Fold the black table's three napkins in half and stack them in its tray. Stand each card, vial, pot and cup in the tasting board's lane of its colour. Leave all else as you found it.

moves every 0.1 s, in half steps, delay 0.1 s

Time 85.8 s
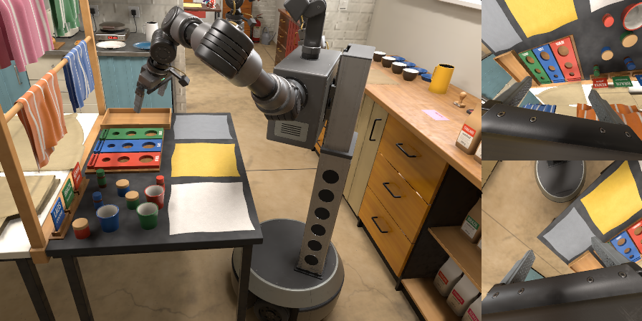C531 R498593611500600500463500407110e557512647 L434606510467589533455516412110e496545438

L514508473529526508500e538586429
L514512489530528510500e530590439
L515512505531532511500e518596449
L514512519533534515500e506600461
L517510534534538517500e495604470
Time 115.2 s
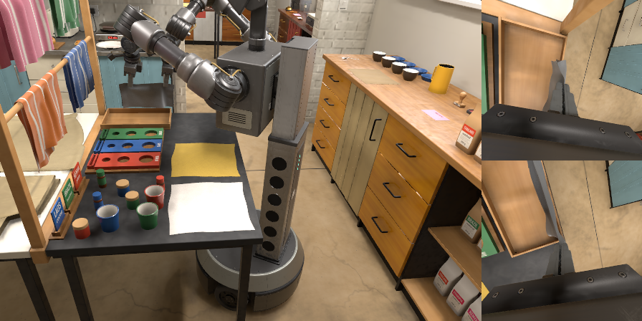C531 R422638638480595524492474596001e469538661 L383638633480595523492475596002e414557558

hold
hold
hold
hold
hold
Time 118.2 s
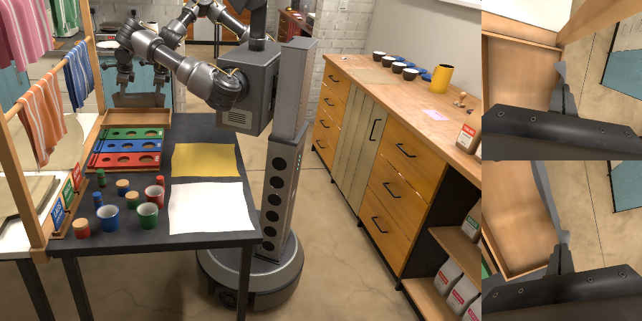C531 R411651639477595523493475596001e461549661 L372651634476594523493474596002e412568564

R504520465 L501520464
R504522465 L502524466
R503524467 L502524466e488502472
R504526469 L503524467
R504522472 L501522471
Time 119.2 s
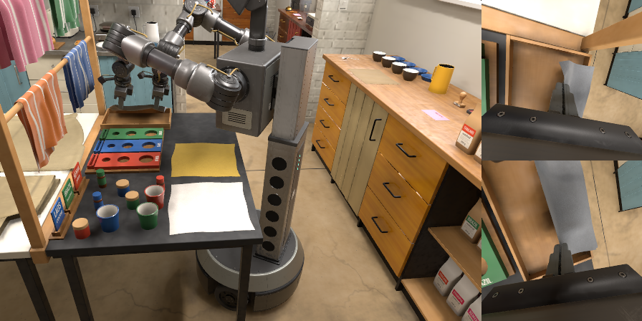C531 R412660626477595523493475596001e455558651 L373660620476594523493474596002e405570550

hold
hold
hold
R501502497 L500502496
R500504493 L499504491
R500506486 L499506484
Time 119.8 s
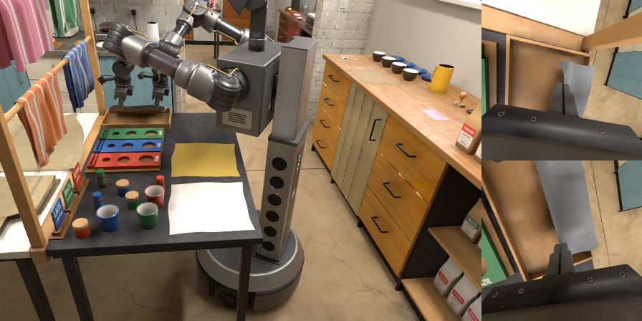C531 R412661625477595523493475597001e454559651 L373661620476594523493475596002e405570550

R502508480 L502508480
R503510475 L501512476
R503512475 L501512476
R503514475 L500514474
R501514476e490520485 L501516476
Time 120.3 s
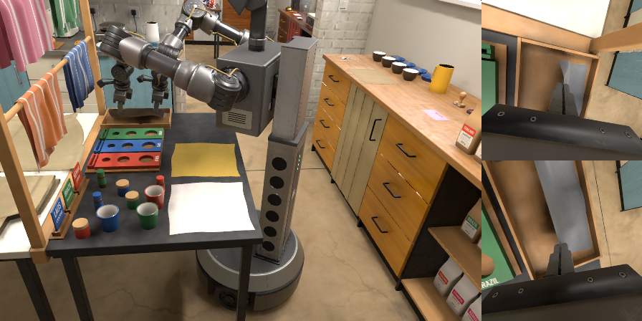C531 R412663620477595523493475596001e453561647 L373663615476594523493474596002e404571545

R502516477e488528489 L500518477
R502520480e488530491 L500520481
R501524483 L501522483
R500524486 L499524484
R502522487 L500524486
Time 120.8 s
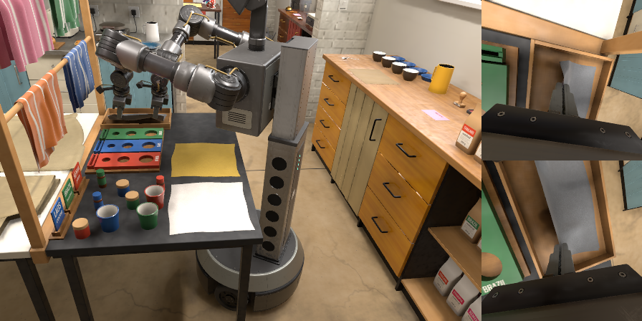C531 R412668615477595523493475597001e450567643 L373668610476594523493475596002e402573540

R503518489 L501520490
R503514493 L500514493
R502510496 L500508496
R501504497 L501504497
hold
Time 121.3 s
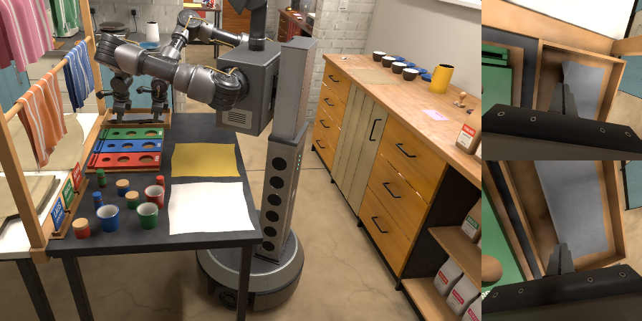C531 R412672612477595523493475596001e449571641 L373672607476594523493474596002e401576538

hold
hold
R501500502500500500524 L500500500499500498524
hold
hold
R500498500
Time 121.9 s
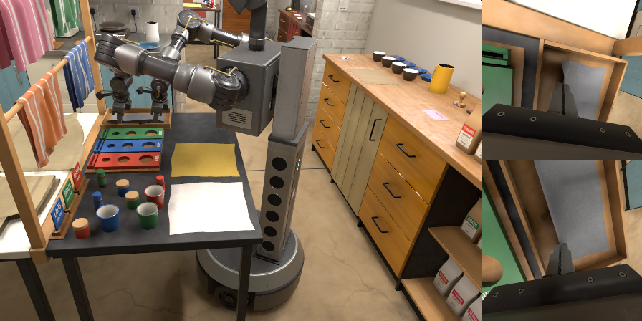C531 R412673612477595523493475597008e449571641 L373673607477595523493475597008e401576539

hold
hold
R502496499500500500483 L500494500500500500483
R502488496 L502488496
R505476492 L506474494
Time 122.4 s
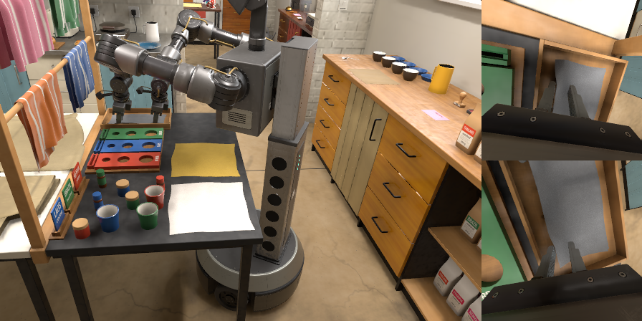C531 R412672612477595523493475596025e449571641 L373672607477595523493475597026e401576539

R506462491500500500511 L507462493500500500504e508468490
R510454494497500499526 L508452495497498499526
R513448502493498500500 L513448499494498499500
R515446509490498499529 L515444509492498498515
R516446514489498497500 L517446516488498500500
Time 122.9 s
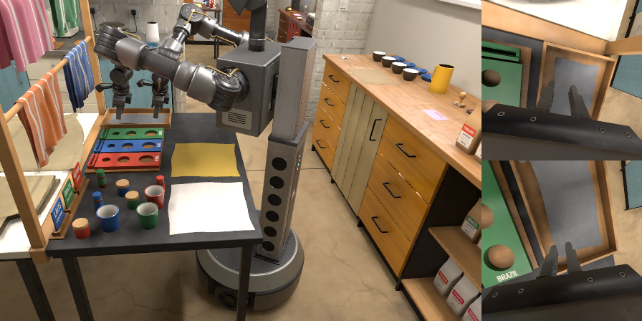C531 R414663611477595521492477597023e452564643 L375663606477595521492476597034e403568537

R517446516489498497504 L516446518487498498504
R516444518487498498500 L516446518487498498500
R515448517487498498500 L514448515487498498503
R513454513489498497500 L513454513489498497500
R512464511492498498504 L512464511492498498500
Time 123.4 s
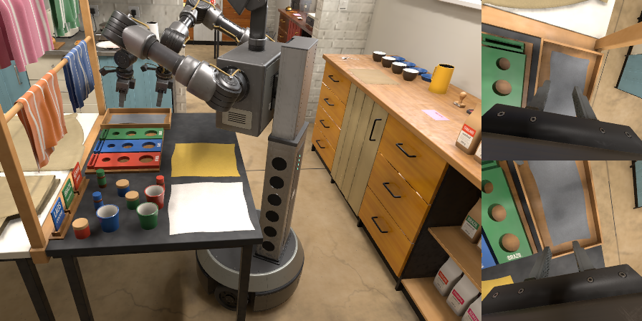C531 R418649615478597510490487599041e457555657 L379649610478597511490486599044e409559546

R507476507 L507476507494498499500
R503486505497500499500 L503486505
L501494502497500499500
hold
hold
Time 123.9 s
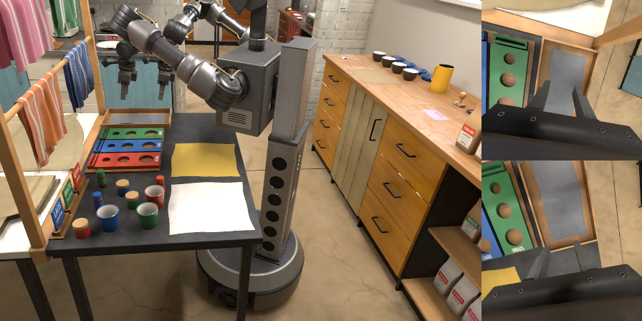C531 R420643617478597506489492599045e460551663 L381643611479598506489491599044e412555551

hold
B497500506
B491500518
B484500531
R503498493 L503496493 B477499543
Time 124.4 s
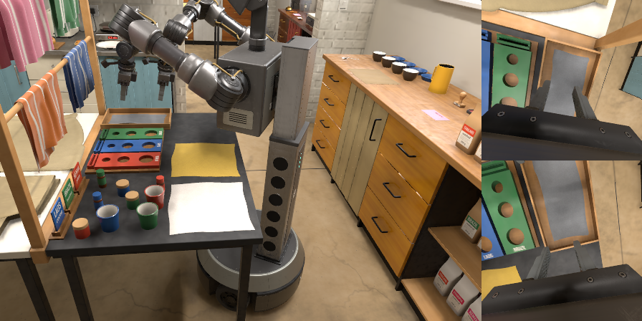C531 R420644614478598505487492599045e460552661 L381644608479598505487492599044e414555548

Re503494493 L505496492 B472499555
R502498496 Le502494496 B467498564
R501498497500498500500 L501498497 B464498570
B461497575
B459497578
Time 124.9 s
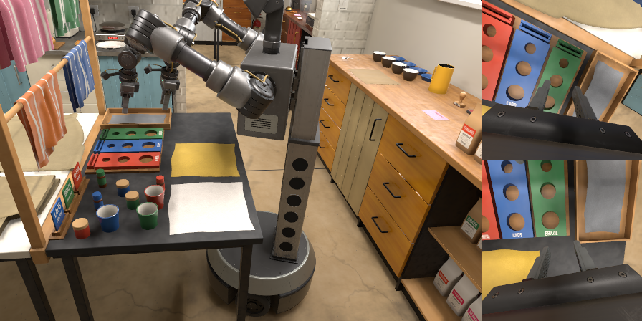C531 R430643586478598501467492594045e459551639 L393643572478598501467492594044e437555520

R503498501 L502500499 B458497578
B460497575
B462497573
B465498566
B469498557
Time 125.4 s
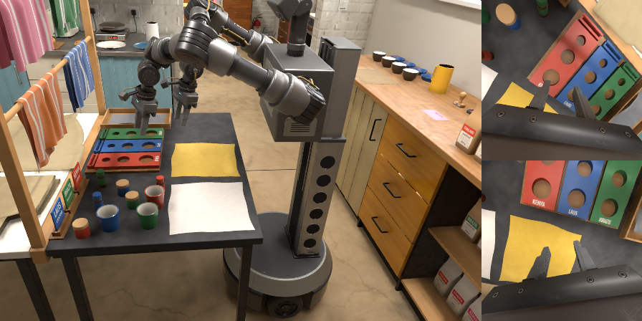C531 R453643551478597494441492581045e465551611 L421643527479598495442491581044e478555490

L499500503 B474499548
L499500503 B480499537
R497502502 B487499525
L495502503 B494499513
R495502503500502500500 L493502504
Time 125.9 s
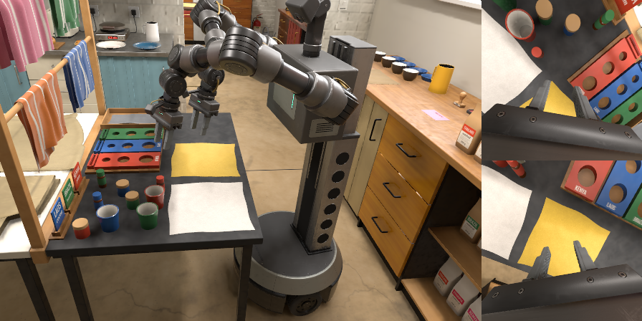C531 R470643535479597491429491570045e473551596 L443643507479598492430491570044e505555479

hold
R499500503
hold
hold
hold
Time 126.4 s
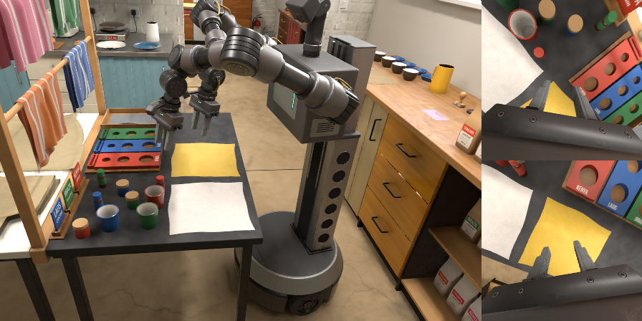C531 R470643535479597491429491570045e473551596 L443643506480598491429492570044e505555480

hold
R501502506502496499500 L504502502502496499500 B500500500
R502506511503490498500 L512506504502492499503
R504510518502486496500 L520510506502486496500
R506514525504482495503 L526514507504482495504
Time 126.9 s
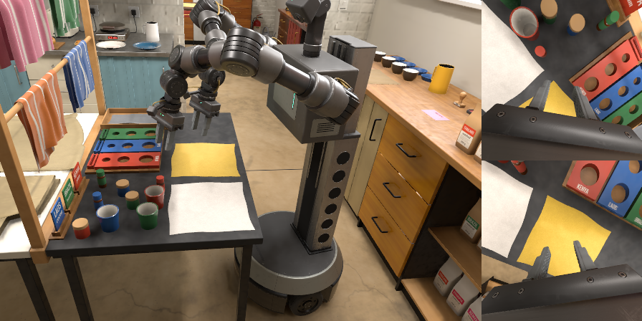C531 R470644536480598492427491568045e472551597 L444644507481598491427491568044e505555479

R505516530504478495500 L530516510504478495500
R506518532506474494500 L535518511504474495500
R507518531506472494500 L538520512506472494500
R507518531506474494500 L537520514506474494503
R505518530504474495500 L537518514506474494500
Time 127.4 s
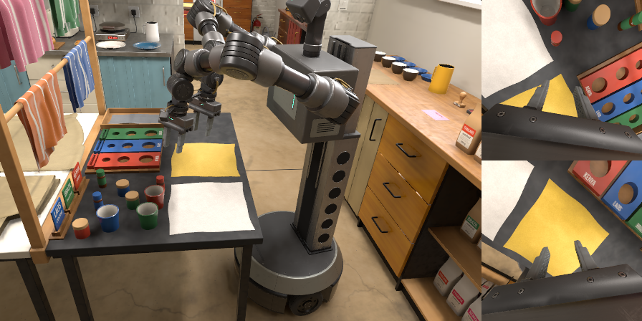C531 R472648543486599492415492552048e469553602 L452648509486599492415492552048e505558477

R505520530506474494503 L538518516506474494500
R505518530506474494500 L538518516506474494500
R505518527506474494504 L537518514506474494500
R505518527506474494500 L538520516506474494500
R504520528506474494500 L539520518506474494504
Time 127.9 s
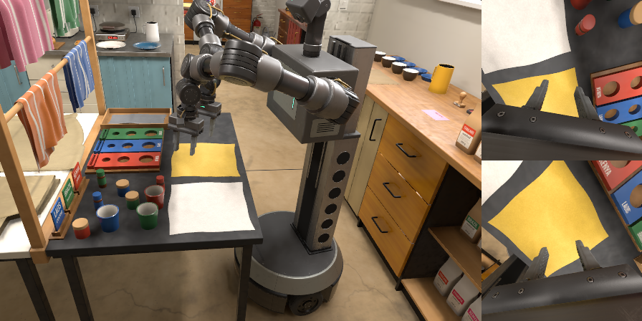C531 R473653550493600494405495530053e465555608 L461653513492600494405494530051e504561474

R504520528506474494500 L540518520506474494500e499510491
R504520526506474494500 L539518518506474494500
R505520523505474497500 L538522519506476494500
R504526521505476497503e495510503 L536528520506476494500
R503540520502478496500e491520501 L533540519504478495500
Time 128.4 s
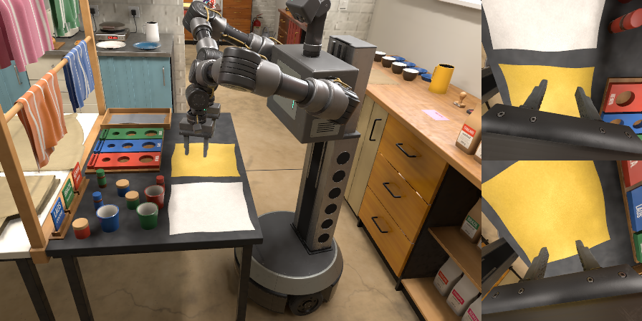C531 R474658557498600498400498508053e463558611 L471658518498600498400498508055e504565472

R502552518502482496500 L528552518503482498500
R502556515502486499500 L521558515502486499500
R502554511500490500500 L517554513500490500500
R503542508500492500500 L512542509500492500500
R501528506 L509528506
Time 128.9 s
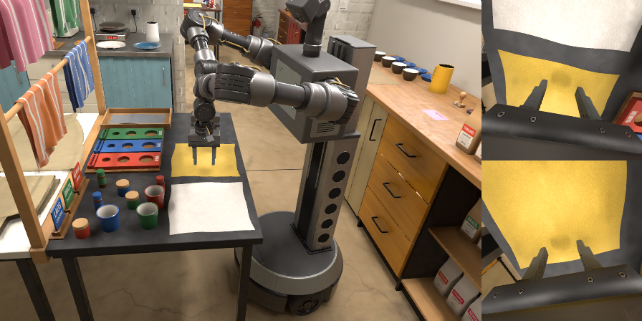C531 R474670561500600500400500492056e460566610 L477670522500600500400500493055e500575471

R501512502 L504512502500498500500
hold
R500500500 L500500500
hold
hold
R500504500 L498504501
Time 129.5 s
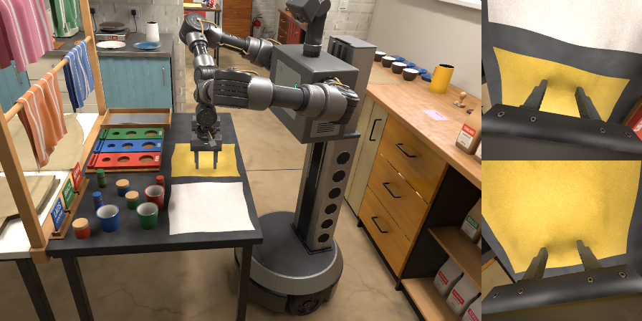C531 R475674562500600500400500491056e459569610 L478674523500600500400500491055e499578472

R498512501 L497514499
R497516499 L497518499
R497514499 L497512499
R500508500 L498506501
R501506502 L500506500
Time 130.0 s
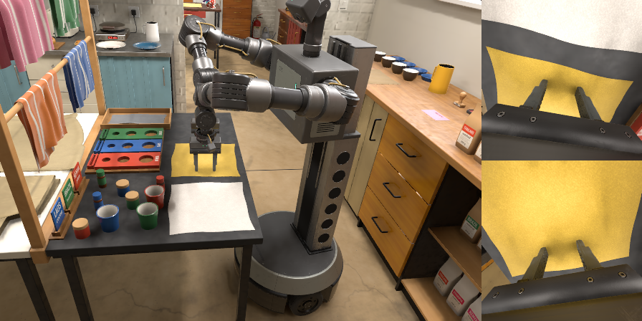C531 R474677562500600500400500491056e458571609 L478677523500600500400500491055e499580472

R500506500500498500497
R500506500500498500496
R500506500500500500509
hold
R498504501
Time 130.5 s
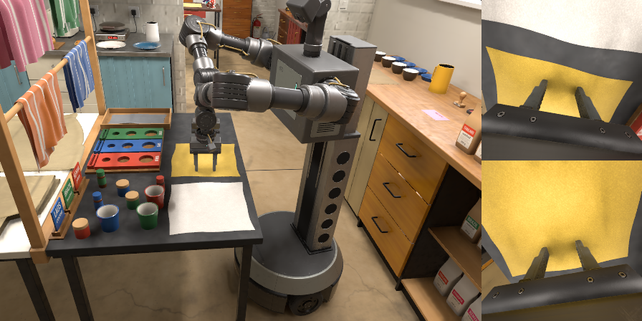C531 R474677562500600500400500490052e458571609 L478677523500600500400500491055e499580472

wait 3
R500504500500500500493 L500504500500500500494
hold
L500506500
R500506500
hold
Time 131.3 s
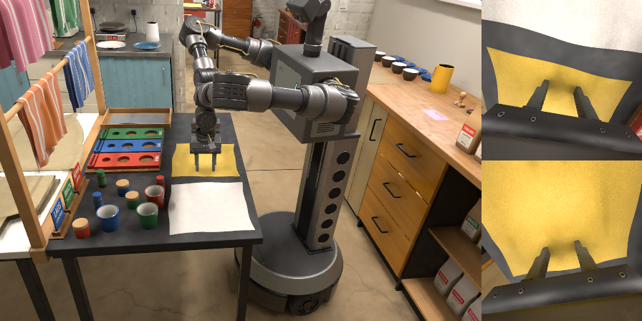C531 R474677562500600500400500490048e458571609 L478677523500600500400500491049e499580472

L500504500
R498504501500500500493 L500504500500500500492
L500506500
hold
R498506501
R498506501500500500493 L500504500500500500493
